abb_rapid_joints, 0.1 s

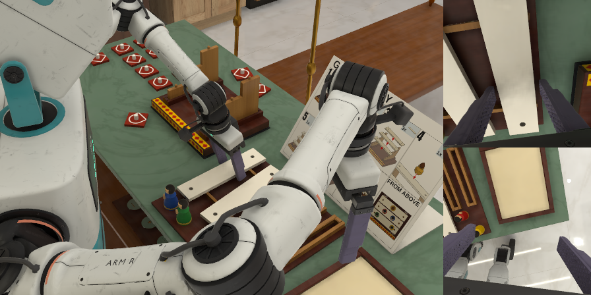R joints 121 30 -103 78 -65 98 -133, 507 -176 331, 0 0 -100, 0 -100 0, 128. L joints 97 55 -122 112 -113 63 89, 464 295 32, 24 10 -97, -41 91 0, 68. Torso joints 387. Base. Camera 205 -691 981, 17 74 -65, 97 -23 0
T_ROB_R: MoveAbsJ [120.7,30.1,-103.4,78.3,-64.8,98.0,-133.2], vmax, fine, tool0;
T_ROB_R: g_MoveTo 128.0;
T_ROB_L: MoveAbsJ [96.6,55.0,-121.5,112.2,-113.3,62.9,89.0], vmax, fine, tool0;
T_ROB_L: g_MoveTo 68.4;
Set_torso [387.0];
Set_base [0.0,0.0,0.0];

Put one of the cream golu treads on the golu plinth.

T_ROB_L: MoveAbsJ [96.6,55.1,-121.5,112.3,-113.4,63.0,89.0], vmax, fine, tool0;
T_ROB_L: g_MoveTo 28.4;
